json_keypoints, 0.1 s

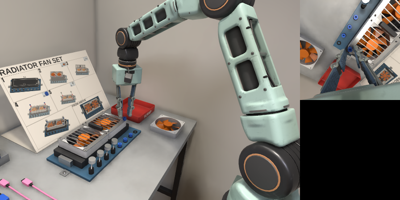R 547 -124 105, 0 0 -100, 50 87 0, 25. Base. Camera 54 441 505, 51 -75 -42, -80 -59 9
{"arm": {"points": [546.3, -124.1, 225.2, 535.6, -143.8, 105.2, 557.8, -104.9, 105.2]}, "base": [0.0, 0.0, 0.000]}

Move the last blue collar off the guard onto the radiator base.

{"arm": {"points": [546.3, -124.2, 219.7, 535.6, -143.8, 99.7, 557.8, -104.9, 99.7]}}
